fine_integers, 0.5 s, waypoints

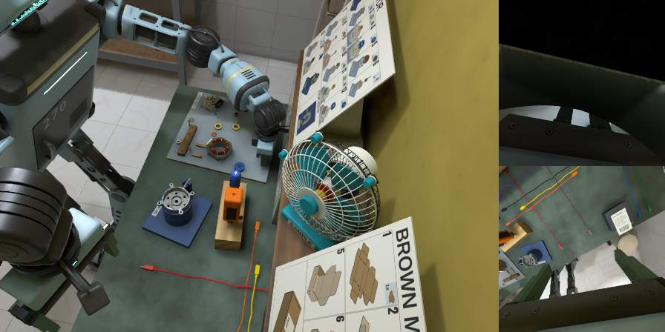R 499 -439 424, 0 0 -100, -16 -99 0, 110. L 643 178 28, 6 1 -100, 14 -99 0, 24. Base. Camera 728 -528 943, -11 58 -81, 95 30 9
49869,-43929,42354,31263,-2549,24,11000,64333,17806,2826,-31281,-2178,-907,2371,0,0,0

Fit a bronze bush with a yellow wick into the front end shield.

49870,-43952,42353,31263,-2548,21,11000,63751,18231,3225,-31292,-2043,-906,1171,3,-3,0
